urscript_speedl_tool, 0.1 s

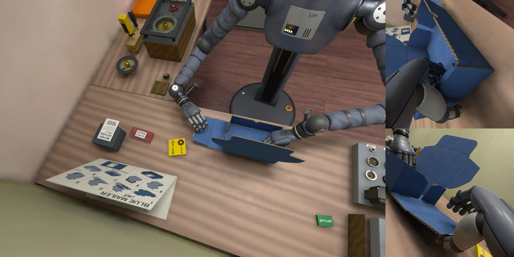R -47 881 394, 40 71 -58, 40 -71 -58, 57, tips 15 11 124, 21 83 126, 4 83 125, -12 84 122, -28 86 109. L 281 904 269, -10 91 -40, 96 -1 -27, 46, tips 15 -16 124, 21 -77 125, 4 -77 125, -13 -78 122, -28 -80 110. Base. Camera 929, -10 91 39, 99 11 0

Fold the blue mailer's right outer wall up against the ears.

speedl(in_tool([0.000, 0.000, 0.000, 0.00, 0.00, 0.00]), a=5) # right
rq_move(104) # right
set_thumb([0.000, 0.000, 0.000]) # right
set_index([0.000, 0.000, 0.000]) # right
set_middle([0.000, 0.000, 0.000]) # right
set_ring([0.000, 0.000, 0.000]) # right
set_little([0.000, 0.000, 0.000]) # right
speedl(in_tool([0.010, 0.000, 0.015, 0.00, 0.00, 0.00]), a=5) # left
rq_move(114) # left
set_thumb([-0.009, 0.014, 0.000]) # left
set_index([0.000, -0.019, 0.000]) # left
set_middle([0.000, -0.028, 0.000]) # left
set_ring([0.000, -0.017, 0.000]) # left
set_little([0.000, -0.018, 0.008]) # left
set_base([0.000, 0.000, 0.00])
